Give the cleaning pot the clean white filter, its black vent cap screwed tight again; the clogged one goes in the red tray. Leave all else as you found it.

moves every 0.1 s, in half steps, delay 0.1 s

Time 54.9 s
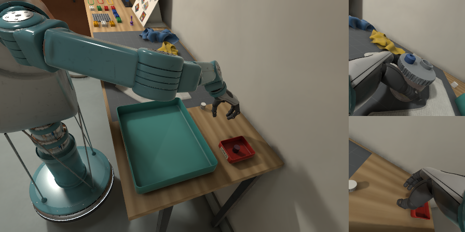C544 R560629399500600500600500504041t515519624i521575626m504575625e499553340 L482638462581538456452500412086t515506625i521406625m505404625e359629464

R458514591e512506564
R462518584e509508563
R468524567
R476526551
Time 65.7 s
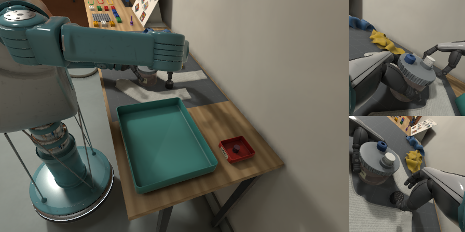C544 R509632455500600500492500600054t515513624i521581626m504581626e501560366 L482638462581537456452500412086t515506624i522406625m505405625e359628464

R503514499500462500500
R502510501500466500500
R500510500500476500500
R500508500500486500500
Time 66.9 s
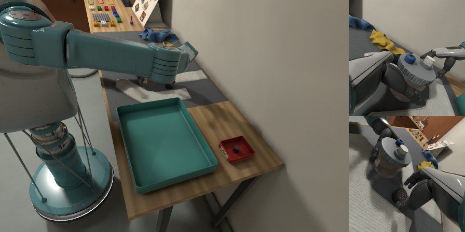C544 R510637455500600500463500593054t515513624i521581626m504581626e499567370 L482638462581537456452500412086t515506624i522406625m505405625e359629464

R500518500
R500518500
R500514500
R502512501
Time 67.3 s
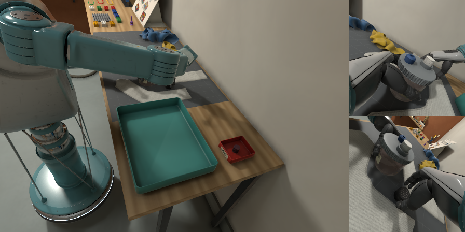C544 R510641456500600500463500593054t515513624i521581626m504581626e499569371 L482638462581537456452500412086t515506624i522406625m505405625e359629464

R500508500
R500506500
hold
hold
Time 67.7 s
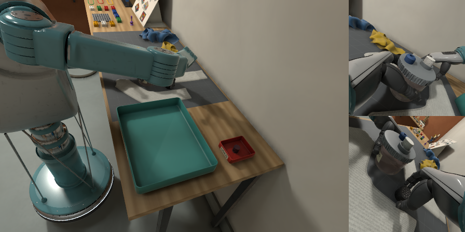C544 R510642456500600500463500593054t515513624i521581626m504581626e498570372 L482638462581537456452500412086t515506624i522406625m505405625e359629464

hold
R501498498t500506500i500494500m500494500 L503502499
R500496496t500512500i500489500m500488500 L504500497
Rt500512500i500488500m500488500
R501502498t501508499i499495499m500497499
Rt502519495i499489497m501495497 Lt499469503m500515500
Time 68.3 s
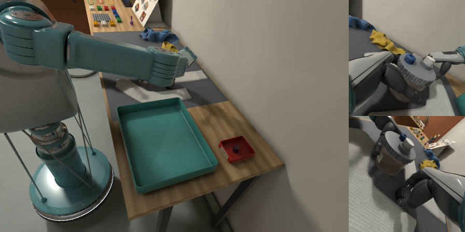C544 R510642455500600500463500593036t515521625i521572626m504571626e498570371 L482638462581538456452500412086t515506624i521406625m505405625e359629464

Rt503531490i499482494m501491496
R500502500t503532489i499479494m501489497
R500500500t503532488i499477493m500488496
R500492500500496500500
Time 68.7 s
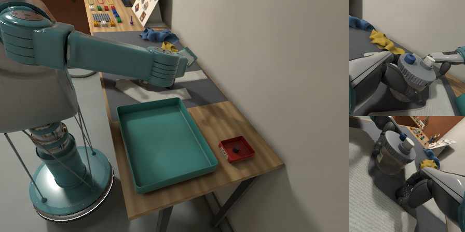C544 R510642455500600500463500593033t515524624i521572625m504572625e498570371 L482638462581538456452500412087t515507624i521406625m504405625e359629464

R500482500500492500500t503530490i499478494m500489497
R500474500500482500500t502528491i500479494
R497468501500472500500t502526492i500481495m501490498
R495460502500466500500t501524493i500483496m501492498
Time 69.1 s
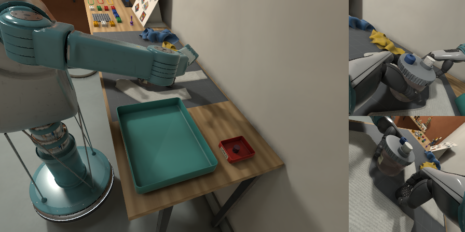C544 R510638455500600500455500589033t515524624i521572625m503571625e498569372 L482638462581538456452500412087t515507624i521406625m504405625e359629464

R492454503500464500500t501521494i499485496e498478526 L503502499
R487450503500462500500t501519495i499487497m500493498 L503504499
R483446503500462500500t501518496
R478446504500464500500
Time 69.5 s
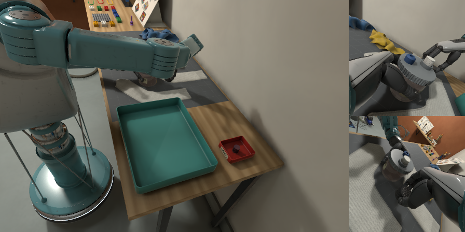C544 R507628455500600501432500574034t515523624i522572625m504571625e498564377 L482638462581537456452500412087t515507624i521406625m504405625e359628464

R473446504500464500500t502519495 L501504498
R469450504497464501500t502520495i499487497m501493498
R467452503497464501500
R463456506500464500500t502521494i499486496
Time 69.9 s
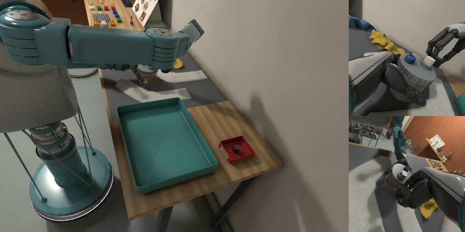C544 R501615456500600500414500551034t515523624i521572625m504571625e497560382 L482638462581537456452500412087t515507624i522406625m504405625e359628464

R462460505500462500500t502522494e491474527
R462466505500462500500
R462476505499464502500t502523494i500485497m500492498
R463486506499464502500t502523493m500492497
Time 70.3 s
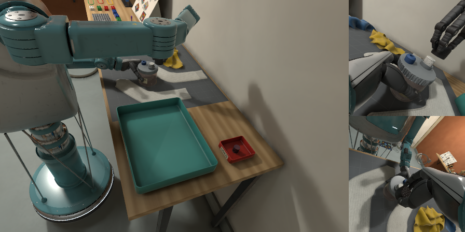C544 R493609457500600500404500529034t515523624i521572625m504571625e495556388 L482638462581537456452500412087t515507624i522406625m505405625e359629464

R468496506500464500500
R476508503500466500500
R486518502500470500500
R493520501500482500500t502521494
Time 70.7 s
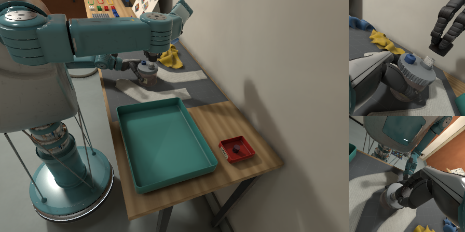C544 R487609458500600500400500504033t515523624i522572626m504571625e492557395 L482638462581537456452500412087t515507624i522406625m505405625e359629464

R497516501498492499500
R501510498
hold
hold
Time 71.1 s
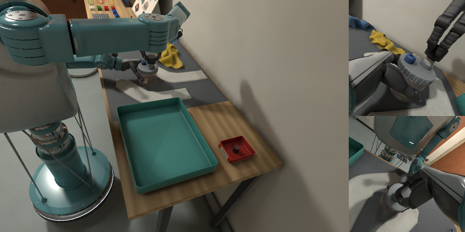C544 R487611458500600500400500497034t515523624i522572626m504571625e491558396 L482638462581537456452500412087t515507624i522406625m505405625e359629464

R502500501
hold
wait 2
R502502501
R504504500
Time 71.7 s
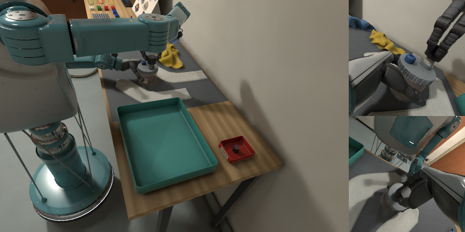C544 R487611458500600500400500497034t515523624i522572626m504571625e491558396 L482638462581537456452500412087t515507624i522406625m505405625e359629464

R504506500
R503508499
R500512500
R500514500
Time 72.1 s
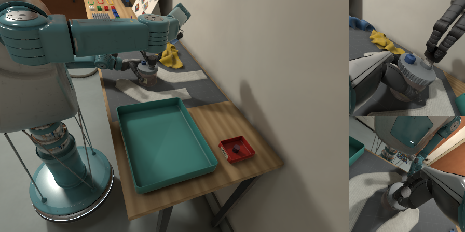C544 R487613458500600500400500497034t515523624i522572626m504571625e491559397 L482638462581537456452500412087t515507624i522406625m505405625e359629464

R500512500
R500512500
R502512501
R502512501
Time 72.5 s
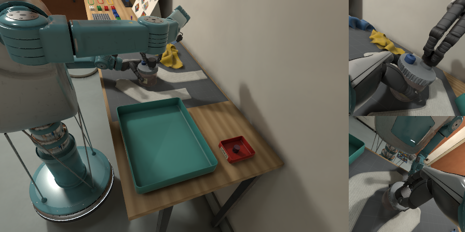C544 R487615458500600500400500497034t515523624i522572626m504571625e490560397 L482638462581537456452500412087t515507624i522406625m505405625e359629464

R500512500
R500512500e498498499
R500510500
R502504501i498485496m501493498
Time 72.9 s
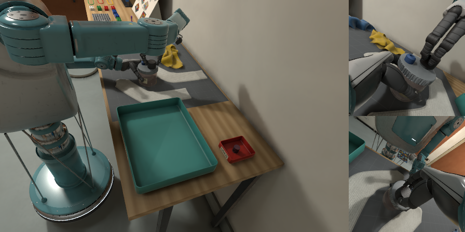C544 R487618458500600500400500498033t515523624i522572626m504571625e490560397 L482638462581538456452500412087t515507624i522406625m505405625e359628464

L500504500
R499504502
Rt502523494i499485496
hold
R499504502502510501500
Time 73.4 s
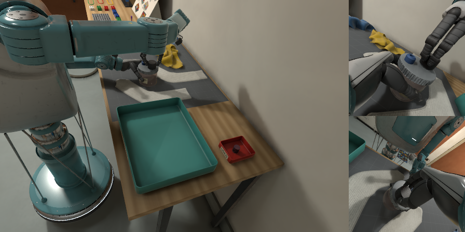C544 R487618458500600500400500497034t515523624i521571625m504571625e490561397 L482638462582537456452500412087t516507624i522406625m505405625e359628464

R500504500502526501500t502522495i499486497m500494499
R500504500500556500500
R500506500498588499500t502521495i499487497e542496409
R500506500500606500500
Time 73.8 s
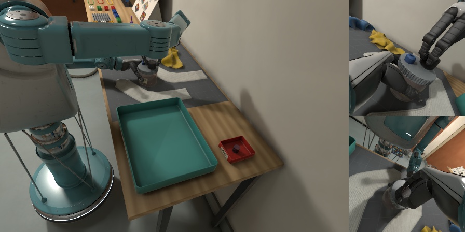C544 R487618458501600500403501525034t515523624i521571625m504571625e496560386 L482638462582537456452500412086t516507624i522406625m505405625e359628464

R500506500502610501500t501520495m500495499e532478397
R500506500502602501500
R502506501502588501500e511452447
R502506501500580500500i499487497
